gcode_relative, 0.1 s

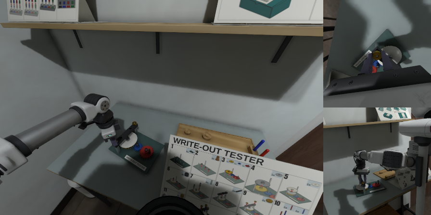R 526 294 1014, -1 -1 -100, 79 61 -1, 24. Base. Camera 255 15 1474, 77 14 -63, 17 -98 0

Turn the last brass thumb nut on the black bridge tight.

G91 G1 X0.0 Y0.0 Z0.0 A0.1 B0.0 C-12.2 S0.0
